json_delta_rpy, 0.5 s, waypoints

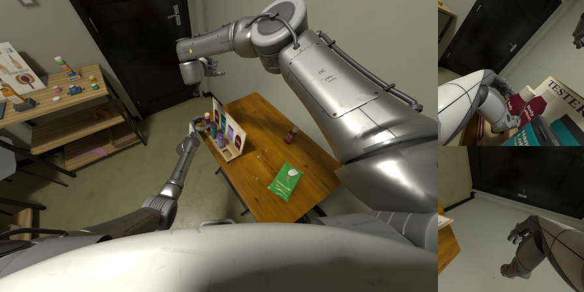R 839 -50 363, 43 -81 -40, 88 47 0, 56, tips 13 14 134, 25 87 135, 7 87 136, -11 88 132. L 747 28 98, 52 -83 -19, -85 -52 -5, 45, tips 13 -19 134, 25 -79 136, 7 -81 135, -11 -78 131. Base. Camera 127 -4 768, 54 -4 -84, -7 -100 0

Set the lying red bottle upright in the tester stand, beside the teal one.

{"right": {"position": {"x": -0.1, "y": 0.0, "z": 0.2}, "rotation": {"roll": 0.0, "pitch": -0.1, "yaw": -0.4}, "grip": 0.55, "thumb": {"thumb_x": -0.2, "thumb_y": -0.7, "thumb_z": 0.0}, "index": {"index_x": 0.0, "index_y": 0.5, "index_z": 0.2}, "middle": {"middle_x": 0.0, "middle_y": 0.1, "middle_z": 0.0}, "ring": {"ring_x": 0.0, "ring_y": 0.2, "ring_z": 0.0}}, "left": {"position": {"x": 0.0, "y": 0.0, "z": -4.0}, "grip": 0.29, "thumb": {"thumb_x": 0.0, "thumb_y": -29.2, "thumb_z": -7.9}, "index": {"index_x": -0.8, "index_y": 15.8, "index_z": -4.1}, "middle": {"middle_x": -0.1, "middle_y": 11.8, "middle_z": -3.9}, "ring": {"ring_x": 0.1, "ring_y": 1.9, "ring_z": -0.1}}, "base": {"forward": -0.2, "left": -0.2, "turn_left": 0.0}}
